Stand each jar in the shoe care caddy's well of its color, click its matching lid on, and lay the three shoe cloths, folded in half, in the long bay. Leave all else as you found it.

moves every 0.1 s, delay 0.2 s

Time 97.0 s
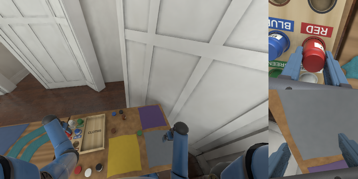C545 R565695301500600500400500497094e546659224 L352706321500600500401500484041e410649263

L501505499
L501505498
L500505498
L500506498
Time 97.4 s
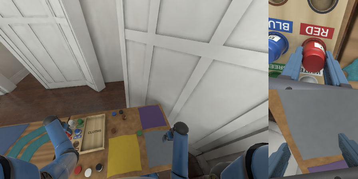C545 R565695301500600500400500497094e546659224 L352709321500600500401500484041e410649263

L500505499
L500500499
hold
L500500499
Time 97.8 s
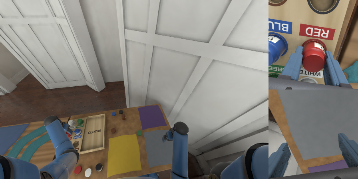C545 R565695301500600500400500497094e545659224 L351710321500600500401500484041e409649264

R500500499
hold
hold
L500500499500500500515
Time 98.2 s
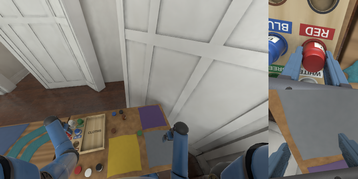C545 R565695301500600500400500497094e546659224 L352710321500600500401500484041e410649263

hold
hold
hold
L500500498
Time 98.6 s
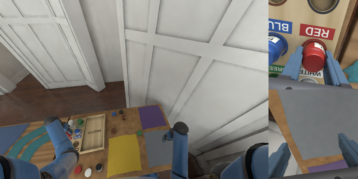C545 R565695301500600500400500497094e546659224 L352710321500600500401500484041e410649263

hold
hold
hold
L500494499
L500487499
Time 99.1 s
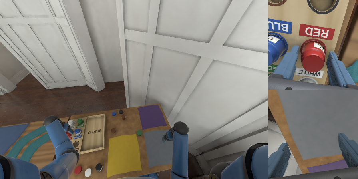C545 R565695301500600500400500497094e546659224 L352710321500600500401500484056e410649263

L501480499
L503475499
L510471502
L520473506500500500503
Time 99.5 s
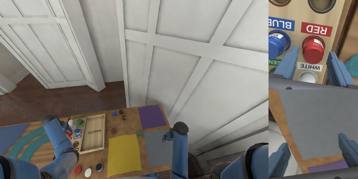C545 R565695301500600500400500497094e546659224 L352703321500600500401500484056e410649263

L534483510
L544494514
L549499516
L551501516
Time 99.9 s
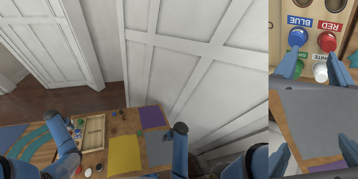C545 R565695301500600500400500497094e546659224 L363694325500600500401500484056e414651263

L551501516
L549500516
L549501516
L550501517
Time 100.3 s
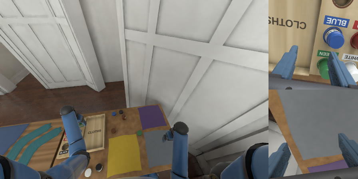C545 R565695301500600500400500497094e546659224 L385693333499600500401499484059e424654262

L550501516
L550500516
L550500516
L550500516
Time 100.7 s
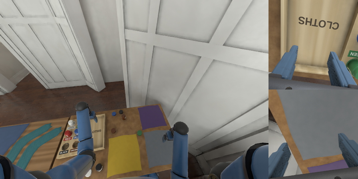C545 R565695301500600500400500497094e546659224 L405694339499600500401499484059e431655263

L549501516
L549501516
L550500517
L550500517
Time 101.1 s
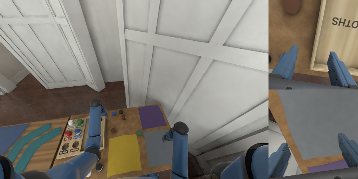C545 R565695301500600500400500497094e546659224 L430694348499600500401499484059e437654267

L549500516
L549500516
L548503516
L545508514
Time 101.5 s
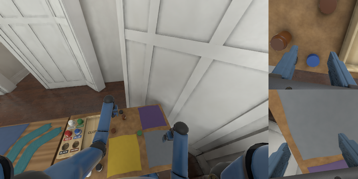C545 R565695301500600500400500497094e546659224 L452694355500600500401500484059e444651273

L532519509
L518530505
L507533501
L501529498
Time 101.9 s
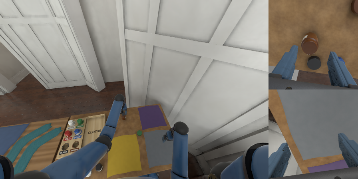C545 R565695301500600500400500497094e546659224 L469700361500600500401500484059e451647280

L499522498
L499515498500500500500
L499508499
hold
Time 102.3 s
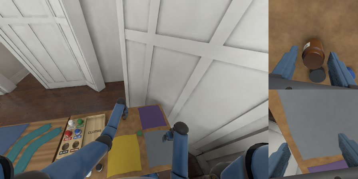C545 R565695301500600500400500497094e546659224 L470711361500600500401500484059e452646280

hold
L500499498500500500494
hold
L500500498
L500500498501500500494
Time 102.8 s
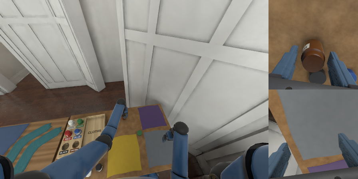C545 R565695301500600500400500497094e546659224 L470713361500600500401500484059e452646281

hold
L500500498500500500494
hold
L500500498500500500494
